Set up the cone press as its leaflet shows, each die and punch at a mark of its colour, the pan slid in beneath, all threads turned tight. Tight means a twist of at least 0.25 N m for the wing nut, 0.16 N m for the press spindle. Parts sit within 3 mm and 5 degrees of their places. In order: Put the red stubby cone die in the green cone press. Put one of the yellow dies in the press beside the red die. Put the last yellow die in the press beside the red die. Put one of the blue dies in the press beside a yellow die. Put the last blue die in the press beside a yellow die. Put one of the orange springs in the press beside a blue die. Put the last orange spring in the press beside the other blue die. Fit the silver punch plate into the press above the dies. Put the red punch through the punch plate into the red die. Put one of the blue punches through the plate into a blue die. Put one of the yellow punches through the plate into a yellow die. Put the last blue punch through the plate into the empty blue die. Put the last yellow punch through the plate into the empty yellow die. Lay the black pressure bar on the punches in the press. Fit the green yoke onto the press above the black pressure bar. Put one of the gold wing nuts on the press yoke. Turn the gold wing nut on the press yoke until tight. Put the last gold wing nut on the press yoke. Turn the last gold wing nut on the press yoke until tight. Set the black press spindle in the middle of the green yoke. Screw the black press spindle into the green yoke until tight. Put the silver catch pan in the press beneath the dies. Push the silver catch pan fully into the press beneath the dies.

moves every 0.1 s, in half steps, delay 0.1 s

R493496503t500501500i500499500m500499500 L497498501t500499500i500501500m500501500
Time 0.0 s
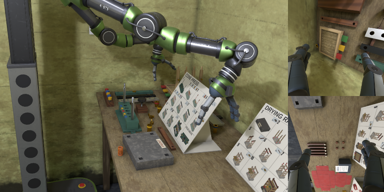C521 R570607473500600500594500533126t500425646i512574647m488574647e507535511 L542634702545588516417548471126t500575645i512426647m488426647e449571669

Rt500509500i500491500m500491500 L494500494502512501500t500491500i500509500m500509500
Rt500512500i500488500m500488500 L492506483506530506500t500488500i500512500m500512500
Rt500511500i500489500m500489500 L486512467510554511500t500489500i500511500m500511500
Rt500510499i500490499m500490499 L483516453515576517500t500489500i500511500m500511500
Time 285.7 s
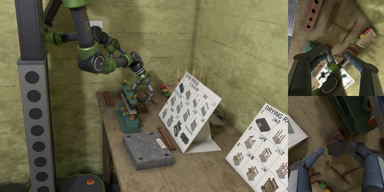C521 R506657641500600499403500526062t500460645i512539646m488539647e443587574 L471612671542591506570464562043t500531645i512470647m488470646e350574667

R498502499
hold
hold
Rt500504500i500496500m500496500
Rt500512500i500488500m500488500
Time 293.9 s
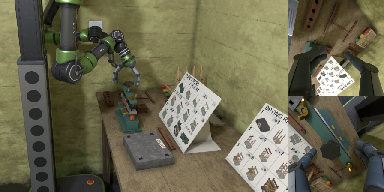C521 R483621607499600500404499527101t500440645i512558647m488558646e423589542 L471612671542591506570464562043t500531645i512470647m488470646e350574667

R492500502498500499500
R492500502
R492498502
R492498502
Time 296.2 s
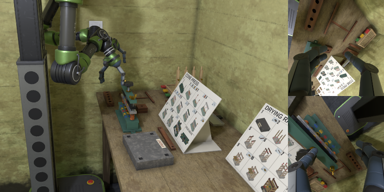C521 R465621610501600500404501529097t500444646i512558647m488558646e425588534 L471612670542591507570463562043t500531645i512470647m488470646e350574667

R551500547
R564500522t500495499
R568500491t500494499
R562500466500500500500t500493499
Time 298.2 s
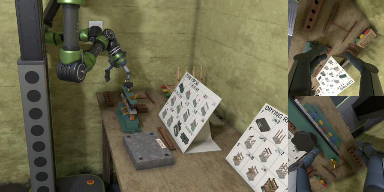C521 R473622618500600500404500527093t500448646i512558647m488558646e427590544 L471612671542591506570464562043t500531645i512470647m488470646e350574667

R539500440t500492499
R516500424t500492499
R485500424
R460500433
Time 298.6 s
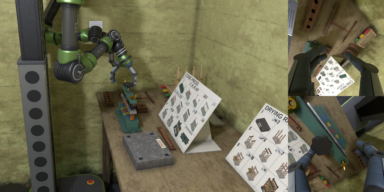C521 R479622610499600500404499527104t500437645i512558647m488558646e425589542 L471612671542591506570464562043t500531645i512470647m488470646e350574667

R440500456t500502500
R429500480t500504501
R430500512t500506501
R440500537t500508501
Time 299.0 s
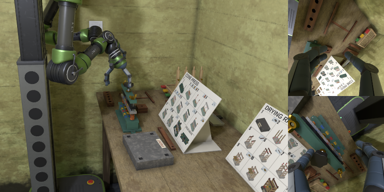C521 R471623603500600500404500528107t500434644i512558647m488558646e421587532 L471612670542591506570463562043t500531645i512470647m488470646e350574667

R461500560t500509501
R483500577t500508501
R516502582t500504501
R539502566
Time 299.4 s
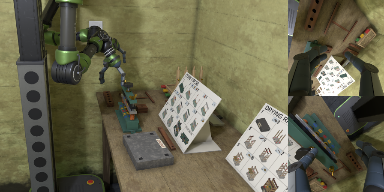C521 R465623611501600500404501529096t500445645i512558647m488558646e425588535 L470612670542591507570463562043t500531645i512470647m488470646e350574667

R559500538t500498500
R567500510t500496500
R565500478t500494500
R554500454t500492499
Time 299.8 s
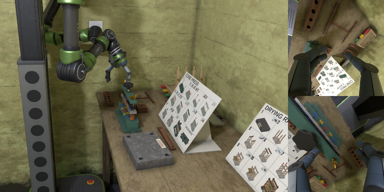C521 R473623618500600500404500527094t500447646i512558647m488558646e427590545 L471612671542591506570464562043t500531645i512470647m488470646e350574667

R532500435t500492499
R507500423t500494499
R479500426
R455500440t500501500
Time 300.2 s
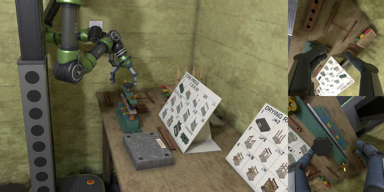C521 R479623609500600500404500527104t500436645i512558647m488558646e424589541 L471612671542591506570464562043t500531645i512470647m488470646e350574667

R437500461t500504501
R428500489t500505501
R431500518t500507501
R443500544t500508501
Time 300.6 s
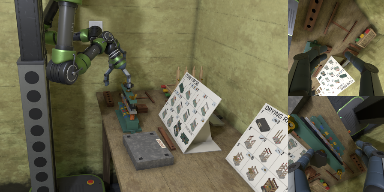C521 R470623603500600500404500528106t500435644i512558647m488558646e421587532 L471612670542591506570463562043t500531645i512470647m488470646e350574667

R465500565t500509501
R491500580t500508501
R523502579
R546502558
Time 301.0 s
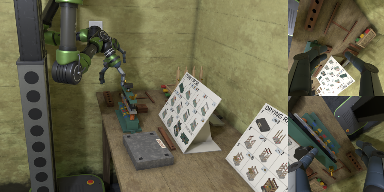C521 R465623612501600500404501529095t500446646i512558647m488558646e425589536 L470612670542591507570463562043t500531645i512470647m488470646e350574667

R561500530t500497500
R566500505t500496500
R549500491t500494500
R529500488t500492500
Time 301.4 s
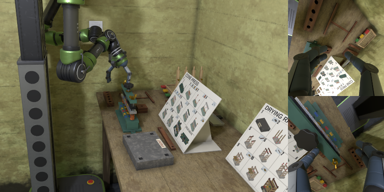C521 R474623618500600500404500527094t500447646i512558647m488558646e427590545 L471612671542591506570464562043t500531645i512470647m488470646e350574667

Rt500493499
Rt500494499
Rt500496499
Rt500497499
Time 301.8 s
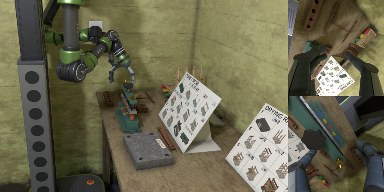C521 R477623617500600500404500527101t500440646i512558647m488558646e427590545 L471612671542591506570464562043t500531645i512470647m488470646e350574667

hold
hold
Rt500499500
Rt500501500
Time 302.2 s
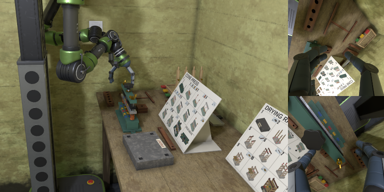C521 R477624617500600500404500527102t500438645i512558647m488558646e427590545 L471612671542591506570464562043t500531645i512470647m488470646e350574667

hold
hold
Rt500501500
Rt500502500
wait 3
Rt500502501
hold
Rt500503501
hold
hold
R503500492
R509502487
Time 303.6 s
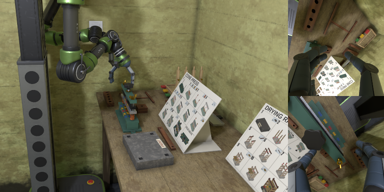C521 R477623617500600500404500527101t500440646i512558647m488558646e427590545 L471612671542591506570464562043t500531645i512470647m488470646e350574667

R513502480t500503500
R512502474
R510502470
R508500469t500501500
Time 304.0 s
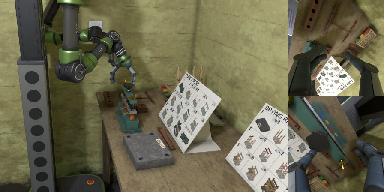C521 R479624615500600500404500527099t500442645i512558647m488558646e426590544 L471612671542591506570464562043t500531645i512470647m488470646e350574667

R503500469
R499500468
R494500470
R490500472
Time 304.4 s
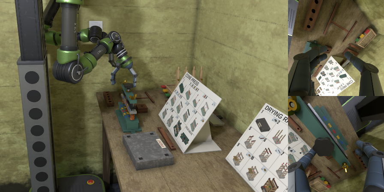C521 R480624610500600500404500527101t500440645i512558647m488558646e424589542 L471612671542591506570464562043t500531645i512470647m488470646e350574667

R487500472t500503501
R482500472t500504501
R479500474t500505501
R476500478t500507502
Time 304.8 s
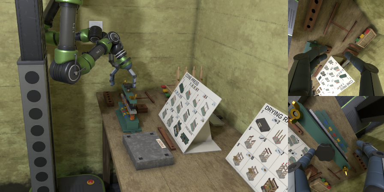C521 R479624606500600500404500527103t500438645i512558647m488558646e422589538 L471612671542591506570464562043t500531645i512470647m488470646e350574667

R475500484
R474500488
R472500491t500505501
R470500495
